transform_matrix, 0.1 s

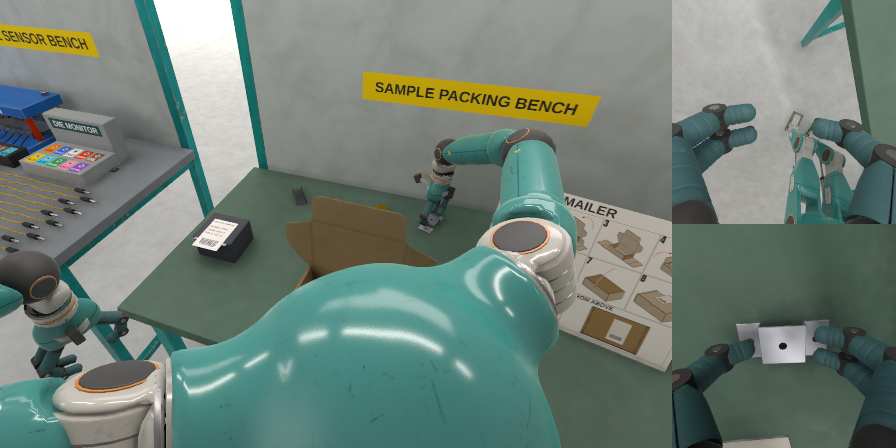R 533 -501 18, 3 3 -100, 48 -88 -1, 53, tips 0 -35 134, 12 34 134, -12 34 134. L 329 375 153, 13 5 -99, 42 -91 1, 48, tips 0 33 129, 12 -32 131, -12 -32 131. Base. Camera -163 105 752, 70 -29 -65, -39 -92 -1
right matrix: 0.879 0.475 0.035 0.533 0.474 -0.880 0.030 -0.501 0.045 -0.010 -0.999 0.018; gripper: 0.053; thumb: 0.000 -0.035 0.134; index: 0.012 0.034 0.134; middle: -0.012 0.034 0.134
left matrix: 0.900 0.417 0.126 0.329 0.414 -0.909 0.051 0.375 0.136 0.006 -0.991 0.153; gripper: 0.048; thumb: 0.000 0.033 0.129; index: 0.012 -0.032 0.131; middle: -0.012 -0.032 0.131
base: 0.000 0.000 0.000

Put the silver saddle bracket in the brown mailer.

right matrix: 0.879 0.476 0.035 0.532 0.476 -0.879 0.029 -0.501 0.044 -0.009 -0.999 0.004; gripper: 0.044; thumb: 0.000 -0.031 0.130; index: 0.012 0.030 0.131; middle: -0.012 0.030 0.131
left gripper: 0.049; thumb: 0.000 0.033 0.130
